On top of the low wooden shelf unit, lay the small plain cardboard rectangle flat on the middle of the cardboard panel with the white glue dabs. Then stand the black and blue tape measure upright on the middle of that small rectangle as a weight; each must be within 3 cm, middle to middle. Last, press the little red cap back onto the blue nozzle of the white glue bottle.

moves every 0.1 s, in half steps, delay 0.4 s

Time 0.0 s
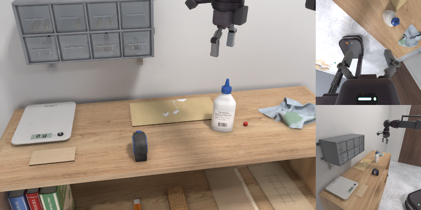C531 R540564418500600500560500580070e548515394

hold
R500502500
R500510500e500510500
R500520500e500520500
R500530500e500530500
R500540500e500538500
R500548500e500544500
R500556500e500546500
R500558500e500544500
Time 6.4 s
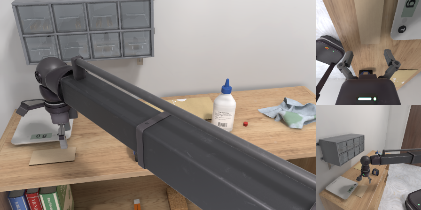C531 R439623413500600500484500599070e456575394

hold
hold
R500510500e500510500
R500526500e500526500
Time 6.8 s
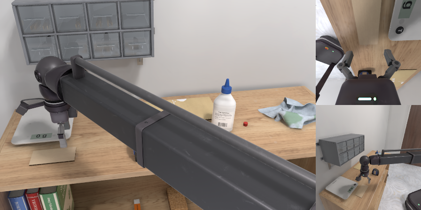C531 R439623414500600500485500599070e456575396

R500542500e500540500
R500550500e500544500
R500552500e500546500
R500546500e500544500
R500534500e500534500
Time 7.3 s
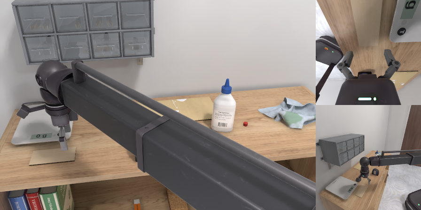C531 R439627414500600500485500599070e456577396

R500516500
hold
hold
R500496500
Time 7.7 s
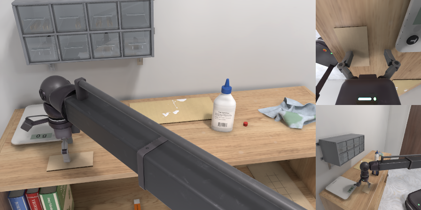C531 R439637414500600500485500599070e456587396

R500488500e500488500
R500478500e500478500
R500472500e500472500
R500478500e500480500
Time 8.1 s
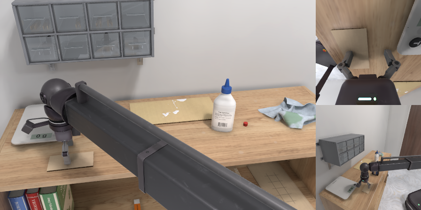C531 R439638414500600500485500599070e456589396

hold
hold
R500502500
hold
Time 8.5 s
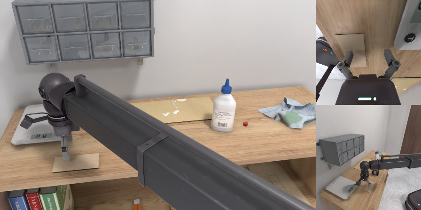C531 R439633414500600500485500599070e456585396

hold
R506500487
R511500474
R514500467500498500500
R513500469
R508500479
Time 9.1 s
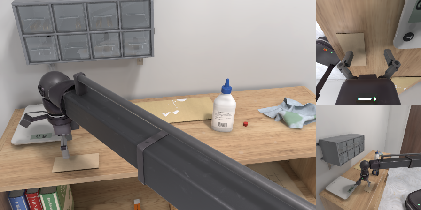C531 R439633414500600500485500599070e456584396

hold
hold
hold
hold
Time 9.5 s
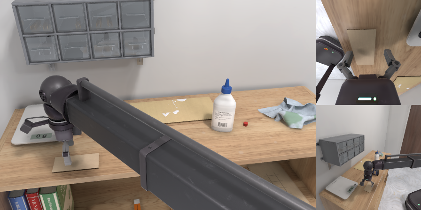C531 R442633407500600500484500599070e459584390

R508500497
R516500495500502500500
R520500492500504500500
R517500493
R509500495
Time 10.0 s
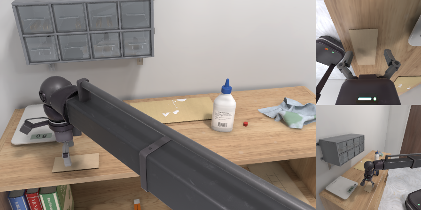C531 R442633407500600500484500599070e459584389

R504500497
hold
hold
hold
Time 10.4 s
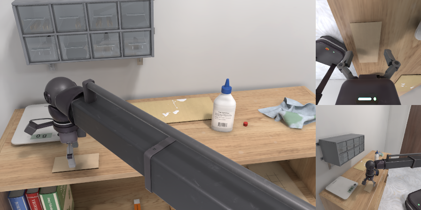C531 R445633406500600500485500599070e462584387

R500504500
R500516500e500516500
R500528500e500528500
R500528500e500528500
R500514500
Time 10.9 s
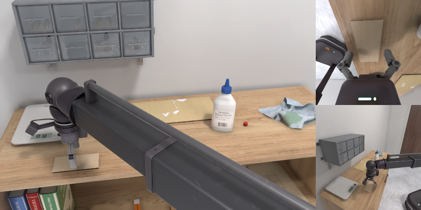C531 R446633405500600500485500599070e463584387

hold
hold
hold
R500500500500502500488
